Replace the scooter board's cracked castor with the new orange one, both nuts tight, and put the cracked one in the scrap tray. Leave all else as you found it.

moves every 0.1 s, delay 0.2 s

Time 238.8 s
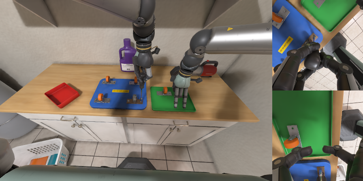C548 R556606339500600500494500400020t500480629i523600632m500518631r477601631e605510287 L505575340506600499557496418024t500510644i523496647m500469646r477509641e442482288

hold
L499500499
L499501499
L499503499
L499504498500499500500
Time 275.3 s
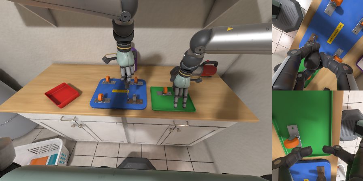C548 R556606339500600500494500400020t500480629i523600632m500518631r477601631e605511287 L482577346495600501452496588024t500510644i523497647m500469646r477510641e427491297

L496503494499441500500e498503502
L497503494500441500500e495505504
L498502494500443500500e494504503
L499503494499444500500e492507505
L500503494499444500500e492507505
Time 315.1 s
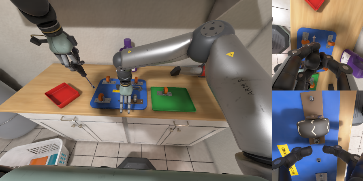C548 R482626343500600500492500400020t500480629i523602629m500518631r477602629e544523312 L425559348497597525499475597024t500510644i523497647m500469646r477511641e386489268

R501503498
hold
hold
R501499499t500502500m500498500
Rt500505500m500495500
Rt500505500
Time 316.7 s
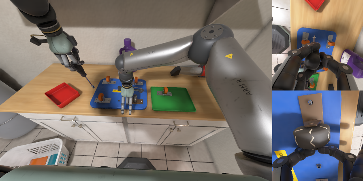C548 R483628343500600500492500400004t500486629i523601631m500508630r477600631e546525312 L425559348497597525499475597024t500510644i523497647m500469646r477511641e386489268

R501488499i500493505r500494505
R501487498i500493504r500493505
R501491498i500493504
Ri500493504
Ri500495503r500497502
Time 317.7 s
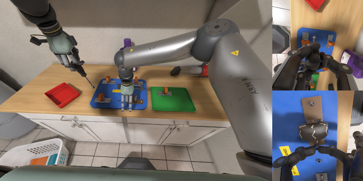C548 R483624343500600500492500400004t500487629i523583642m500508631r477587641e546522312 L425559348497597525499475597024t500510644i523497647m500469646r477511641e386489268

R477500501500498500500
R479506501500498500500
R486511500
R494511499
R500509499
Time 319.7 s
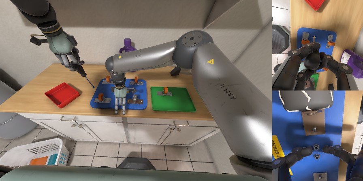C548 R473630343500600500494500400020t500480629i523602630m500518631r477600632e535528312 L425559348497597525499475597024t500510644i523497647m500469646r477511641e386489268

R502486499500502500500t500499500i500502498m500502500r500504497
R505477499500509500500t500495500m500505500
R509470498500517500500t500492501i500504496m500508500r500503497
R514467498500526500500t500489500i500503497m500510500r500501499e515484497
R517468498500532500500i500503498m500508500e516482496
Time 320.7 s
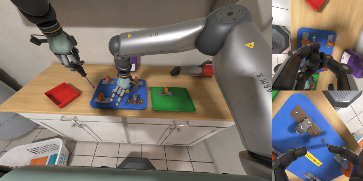C548 R482609343500600501430501428044t500468628i523602630m500530631r477603629e546516309 L425559348497597525499475597024t500510644i523497647m500469646r477511641e386489268

R517500498499535501500e514499500
R517499498500534500500e514502501
R516499498500531500500e511499500
R512499498500524500500e507497499
R508499499500515500500
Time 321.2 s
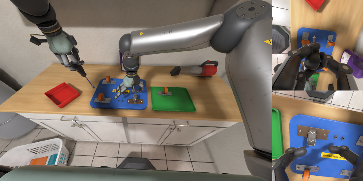C548 R491609343500600500401500486044t500468629i523602629m500530631r477603629e555515309 L425559348497597525499475597024t500510644i523497647m500469646r477511641e386489268

R505499499500507500500
R502499499500502500500
hold
hold
R502504498t500504500m500498500
R502510498t500505500m500495500 Li500499500r500501498
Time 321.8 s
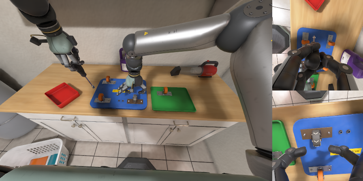C548 R494609343500600500400500506044t500468629i523602629m500530631r477603629e558514308 L425559348497597525499475597024t500510644i523497647m500469646r477511641e386489268

R502516499t500505499i500499501m500494498r500498501
R502520500t500501500i500501500m500499500r500499500
R502518499m500498500
R501512499t500504498i500497502m500492497r500499502
R501505498t500501500i500499500m500499500r500501500 Lr500500501
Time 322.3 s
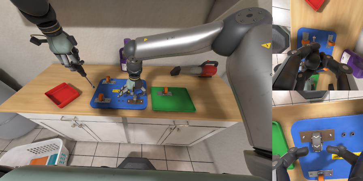C548 R494616343500600500400500505035t500472628i523602629m500525630r477601630e558518310 L425559348497597525499475597024t500510644i523497647m500469646r477512639e386489268

Rt500502500i500501499m500498500
Rt500500501i500502498m500504502r500501499
Ri500504496m500500501
Rt500504501i500504496m500496501
Rt500508500m500491500
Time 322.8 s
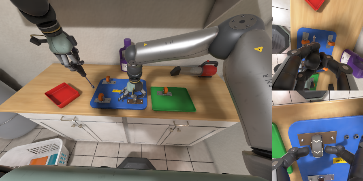C548 R494619342500600500400500505032t500474629i523598633m500523630r477602629e558520311 L425559348497597525499475597024t500510644i523497647m500469646r477511640e386489268

Rt500510500m500490500
Rt500510500m500495500
Rt500499500m500499500
Rt500500497i500503497m500492495r500497503
Rt500505494i500500499m500484490r500494505
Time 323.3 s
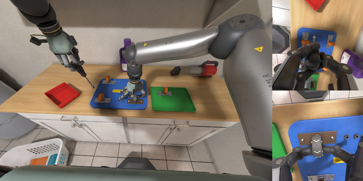C548 R494619342500600500400500505017t500482630i523598633m500516631r477603629e558520311 L425559348497597525499475597024t500510644i523497647m500469646r477511640e386490268

Rt500509493i500497502m500481488r500494505
R501496499i500496503m500484490r500494505
R502492499t500512494i500497502m500482490r500494505
R502488499t500512495i500498501r500494505
R502485499r500493505
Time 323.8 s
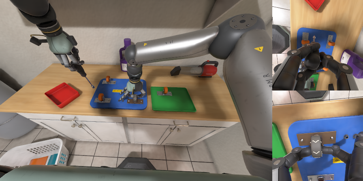C548 R494619342500600500400500505015t500480628i523591639m500514629r477596635e558520311 L425559348497597525499475597024t500510644i523497647m500469646r477511640e386489268

R501477499i500501499m500481489r500496503e498486494
R500469498e497481491
R500463498
R501463498e497478488
R501467499e495475486
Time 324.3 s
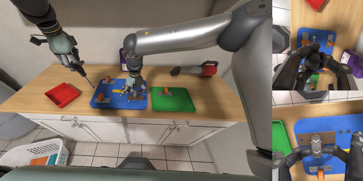C548 R494607342500600500400500505015t500481628i523584643m500514630r477590640e558513308 L425559348497597525499475597024t500510644i523497647m500469646r477511640e386489268

R501475498e494481489
R501486498
R501495499
hold
hold
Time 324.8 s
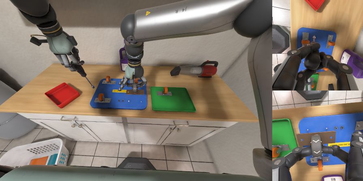C548 R494594343500600500400500505015t500481628i523584643m500514630r477590640e557504303 L425559348497597525499475597024t500510644i523497647m500469646r477511640e386490268

hold
B501505507
B504513519
B506522533
R495499500 B508531544
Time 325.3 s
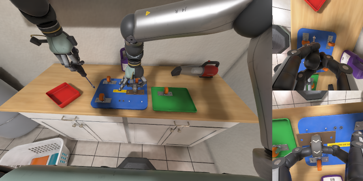C548 R494594343500600500400500505015t500481628i523584643m500514630r477590640e557504302 L424558348496597525499475597024t500510644i523497647m500469646r477511640e385490269

B510539555
B511544563
B511547569
B512551575
B512551575
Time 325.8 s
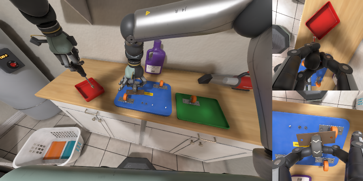C548 R494595342500600500400500505015t500481628i523584643m500514630r477590640e562504299 L425559348497597525499475597024t500510644i523497647m500469646r477511640e390490269

B511550572
B511548569
B511543562
B509536553
B507528542
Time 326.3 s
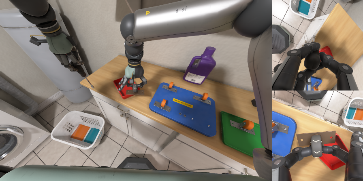C548 R494594342500600500400500505015t500481628i523584643m500514630r477590640e562503300 L425559348497597525499475597024t500510644i523497647m500469646r477511640e390490269

B505520530
B503510516
hold
hold
hold
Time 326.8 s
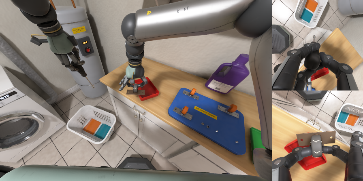C548 R495594342500600500400500505015t500481628i523584643m500514630r477590640e560503302 L426559348497597525499475597024t500510644i523497647m500469646r477511640e388489268

hold
hold
hold
hold
hold
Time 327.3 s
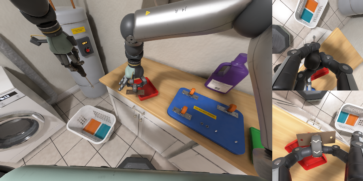C548 R494594343500600500400500505015t500481628i523584643m500514630r477590640e557504302 L425559348497597525499475597024t500510644i523497647m500469646r477511640e386490268

hold
Rm500480488r500499500
R502499501500502500500
R504501506500506500500
R507503513500513501500m500480487r500496502
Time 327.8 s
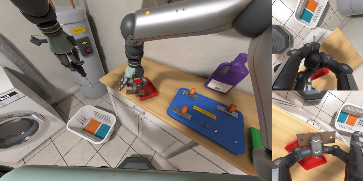C548 R494594343500600500400500506015t500481628i523584643m500514630r477588640e557504302 L425559348497597525499475597024t500510644i523497647m500469646r477511640e386490268

R512504520500520501500r500494503
R515505526500525502500
R516506529500527502500t500511495r500494503e499512507
R516506528500527501500e495507504
R516506528500527501500r500496502e494508505
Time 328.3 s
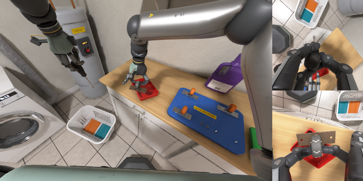C548 R499597353498600500408498538015t500481628i523584643m500514630r477583643e558508305 L425559348497597525499475597024t500510644i523497647m500469646r477511640e386490268

R516506528500527502500e495513508
R516507528500527502500
R514513524500524501500
R510522517500517501500 Lr500499500
R507532510501510500500
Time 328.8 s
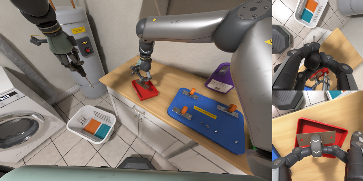C548 R508601369496600500438497578015t500481628i523584643m500514630r477578645e557514308 L425559348497597525499475597024t500510644i523497647m500469646r477511640e386490268

R504539504501505500500
R501536500
R501527499
R501517498
R501509498
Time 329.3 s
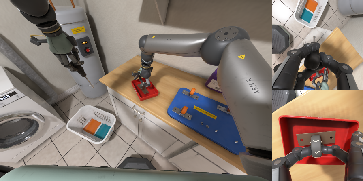C548 R510620373496600501450497586015t500481628i523584643m500514630r477578645e557526313 L425559348497597525499475597024t500510644i523497647m500469646r477511640e386490268

R501503498
hold
R501500499
hold
hold
Rt500506497i500502499m500489494
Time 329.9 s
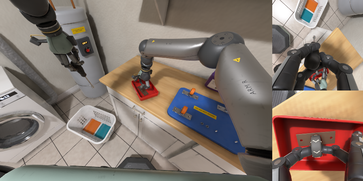C548 R510623373496600501449497586015t500481628i523584643m500514630r477578645e558529314 L425559348497597525499475597024t500510644i523497647m500469646r477511640e386490268

Rt500500501i500501500m500499500
Rt500499500m500501500
Rt500499500
Rt500499500i500499500
Rt500499500i500501500m500501500r500502499
Rt500495501i500503498m500506500r500506497
Rt500491500i500511493m500511499r500514492
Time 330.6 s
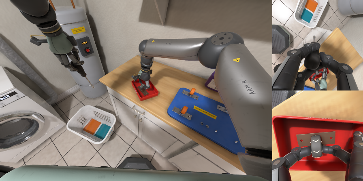C548 R510624373496600501449497586019t500479629i523584643m500516631r477578645e558530314 L425559348497597525499475597024t500510644i523497647m500469646r477511640e386490268

Rt500490501i500512492m500510500r500514492
Rt500495500i500510493m500506500r500513491
Rt500499500i500506495m500502500r500511491
Rt500502500i500505496r500509493
R501493498t500501500m500501500
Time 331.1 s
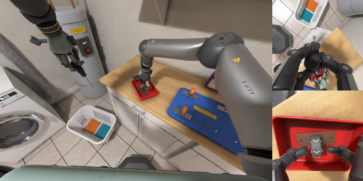C548 R510624373496600501449497586038t500471629i523596635m500526631r477595635e558530314 L425559348497597525499475597024t500510644i523497647m500469646r477511640e386490268

R501481498t500497500m500504500
R501469492i500504496
R500462480500500499500
R500460470499500498500i500503497e508469488
R499461462499500498500e508463484
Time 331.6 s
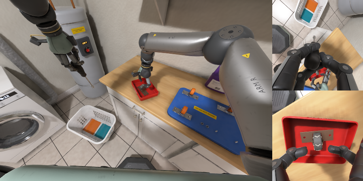C548 R510615371496600502449497586042t500469629i523600632m500529631r477602629e559525313 L425559348497597525499475597024t500510644i523497647m500469646r477511640e386490268

R499467463499500498500e506464482
R500474469499500498500e503473485
R500483479
R501493490499500499500i500504496
hold
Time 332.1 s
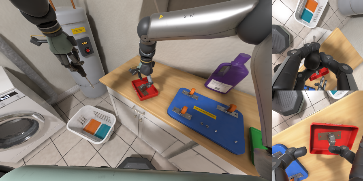C548 R509597354500600501449499586044t500468629i523600632m500530631r477602630e564508305 L425559348497597525499475597024t500510644i523497647m500469646r477511640e386490268

hold
hold
hold
hold
R500499498 Lr500499501
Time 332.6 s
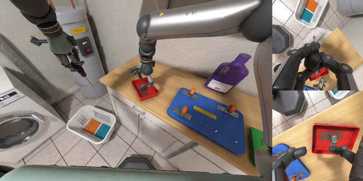C548 R509596353501600500449500586044t500468629i523600632m500530631r477602630e564506303 L425559348497597525499475597024t500510644i523497647m500469646r477511640e386490268

hold
hold
hold
B499498497
B497492488
B494483475
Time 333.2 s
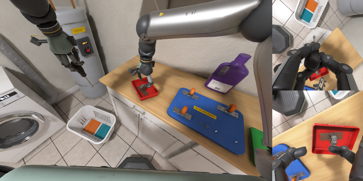C548 R508596353501600500449500586044t500468629i523600632m500530631r477602630e564506304 L425559348497597525499475597024t500510644i523497647m500469646r477510641e386490268

B491474461
B488466449
B486460440
B484455433
B482451427
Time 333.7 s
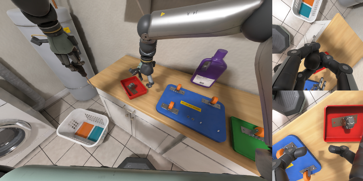C548 R510596353501600500449500586044t500468629i523600632m500530631r477602630e566506303 L426559348497597525499475597024t500510644i523497647m500469646r477510641e387489268

B481450425
B481451425
B481453428
B483456434
B486462443
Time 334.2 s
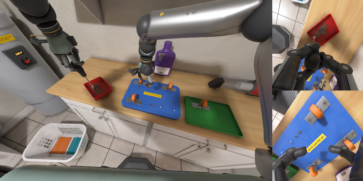C548 R508596353500600500449500586044t500468629i523600632m500530631r477602630e564506303 L425559348496597525499475597024t500510644i523497647m500469646r477510641e385489267

Lr500501499 B489469452
B492477464
Lm500524493r500499501 B495485478
Lm500525493r500501500 B498494491
Lm500524493r500499501
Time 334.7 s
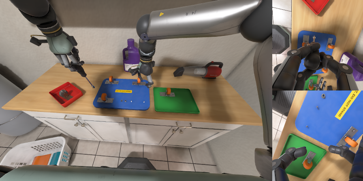C548 R508596353500600500449500586044t500468629i523600632m500530631r477602630e563506304 L424559348496597525499475597024t500510644i523497647m500469646r477511640e384490268

Lr500501499
hold
hold
R504499498
hold
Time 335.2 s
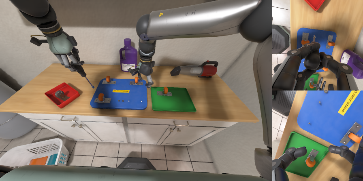C548 R509596353501600500449500586044t500468629i523600632m500530631r477602630e565506303 L425559348497597525499475597024t500510644i523497647m500469646r477511640e386490268

hold
hold
hold
R507499500500495500500
R516499502500488500500
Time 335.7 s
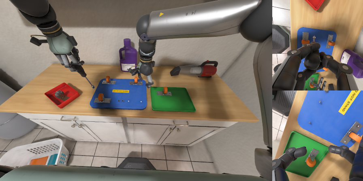C548 R508596353500600500449500586044t500468629i523600632m500530631r477602630e564506304 L425559348497597525499475597024t500510644i523497647m500469646r477511640e386490268

R527499506500480500500
R535499508500473500500
R541499509501468500500
R543500510501466500500e518492490
R544500510500465500500e518497493
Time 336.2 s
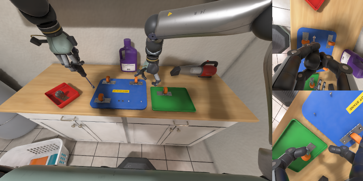C548 R519596356501600500427500568044t500468629i523600632m500530631r477602630e570505302 L425559348497597525499475597024t500510644i523497647m500469646r477511640e386490268

R541501509500467500500e519505497
R538510509500473500500e520513502
R533520508500481500500e517517506
R526529506500490500500e516524509
R519532504e513526510
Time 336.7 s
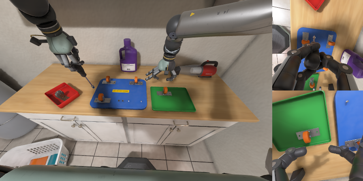C548 R541598361500600500401500515044t500468629i523600632m500530631r477602630e581505298 L425559348497597525499475597024t500510644i523497647m500469646r477511640e386490268

R513527502501499499500e508521508
R508517501e503512505
R504508500
hold
hold
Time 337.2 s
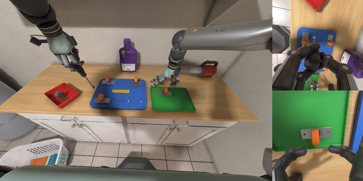C548 R550612364500600500400500505044t500468629i523600632m500530631r477602630e588515301 L425559348497597525499475597024t500510644i523497647m500469646r477511640e385490268

hold
R500504499t500502500i500503497m500499500
R501510498t500504500i500502498m500496499r500499501
R501516499t500502500i500503497m500499500r500500499
R501521499t500502500i500503497m500498500e503520508
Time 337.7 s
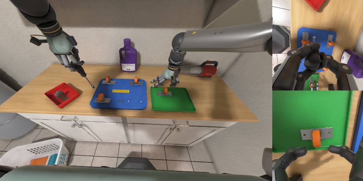C548 R550614364500600501400500505043t500469629i523599632m500530631r477602630e588516302 L425559348497597525499475597024t500510644i523497647m500469646r477511640e386490268

R501523499t500499500i500504496m500500501
R502522499t500499500
R501518499i500504496r500502498
R501512499
R500506499r500502498
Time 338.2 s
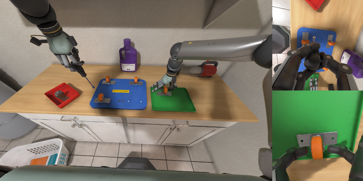C548 R551626364500600500400500505040t500470629i523599633m500528631r477598633e589524305 L425559348497597525499475597024t500510644i523497647m500469646r477511640e385490268

hold
Rt500501500i500504496r500502498
Rt500502500m500498500r500506495
Rt500506500m500494500
Rt500509500m500491500
Rt500511500m500489500
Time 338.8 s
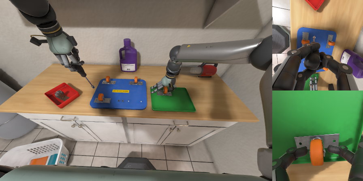C548 R551629364500600501400500505040t500470629i523598633m500528631r477597634e590526305 L425559348497597525499475597024t500510644i523497647m500469646r477511640e385490268

Rt500509500m500489500
Rt500496500m500499499 Lm500525493r500499501
Rt500500497i500503497m500491494r500499501
Rt500506495i500499500m500484490r500496504
R501499499t500511493i500497502m500481488r500492506
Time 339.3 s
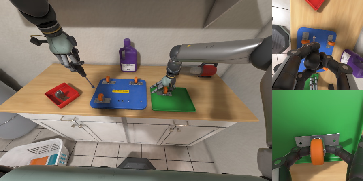C548 R551628364500600501400500505025t500477630i523598633m500520633r477602629e590526305 L425559348497597525499475597024t500510644i523497647m500469646r477511640e385490268

R501495499i500496503m500483490r500493506
R501490499t500513494i500497502m500481490r500494505 Lr500501499
R500485498i500499501r500493505
R500479498i500499500r500494504
R500475499
